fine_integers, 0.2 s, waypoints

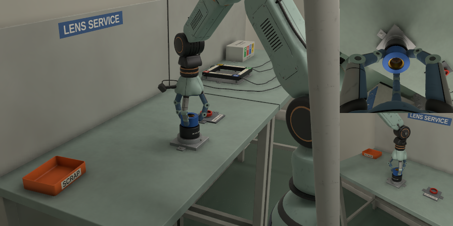R 423 -230 89, 1 -1 -100, 21 -98 1, 51, tips 0 -34 146, 28 17 145, -30 18 146. Base. Camera -166 901 590, 47 -81 -35, -87 -50 -2
42322,-22990,8893,31153,3349,102,5137,0,-3369,14577,2826,1664,14539,-2970,1767,14586,0,0,0

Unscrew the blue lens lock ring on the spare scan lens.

42237,-23052,8987,29531,10504,69,3643,0,-670,13478,-301,-220,12830,371,-282,12732,-7,-7,-1
